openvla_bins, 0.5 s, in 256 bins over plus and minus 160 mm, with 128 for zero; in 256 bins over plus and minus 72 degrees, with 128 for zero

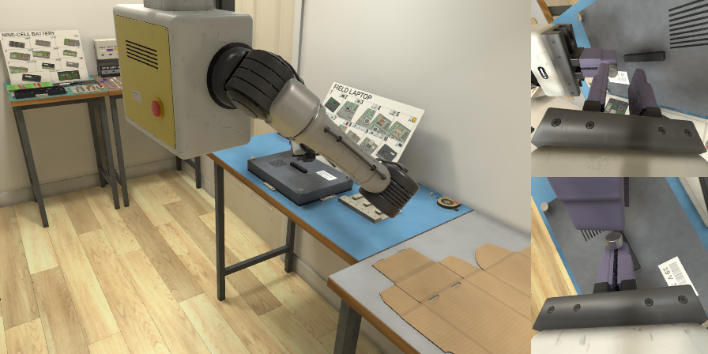R 113 -75 1344, -20 28 94, 97 -8 23, 2. L 101 -129 1371, 2 98 -22, -4 22 97, 28. Base. Camera 624, 3 -90 -44

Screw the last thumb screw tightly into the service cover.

128 128 128 128 128 128 0 137 127 125 124 113 123 77 128 128 128
